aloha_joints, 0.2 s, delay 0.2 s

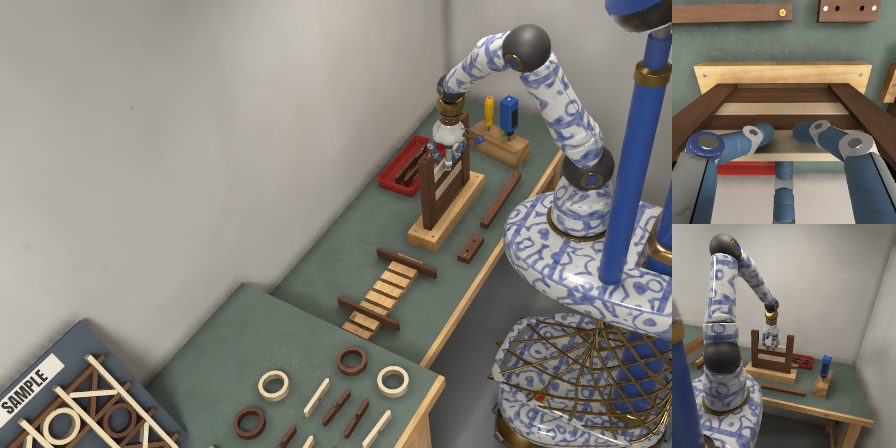R joints -28 22 -42 121 24 39 -89, 454 -55 209, 9 -1 -100, 51 86 4, 23, tips 0 -19 146, 16 9 146, -18 11 147. Torso joints 536. Base. Camera -239 1207 1395, 49 -53 -69, -82 -55 -15
[-0.484, 0.377, -0.725, 2.119, 0.415, 0.685, -1.547, 0.16, 0.000, -0.019, 0.146, 0.016, 0.009, 0.146, -0.018, 0.011, 0.147, 0.536, 0.000, 0.000, 0.000]

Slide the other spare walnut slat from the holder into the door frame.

[-0.556, 0.268, -0.793, 2.063, 0.279, 0.818, -1.430, 0.18, 0.000, -0.021, 0.147, 0.018, 0.011, 0.147, -0.018, 0.010, 0.147, 0.536, 0.000, 0.000, 0.000]
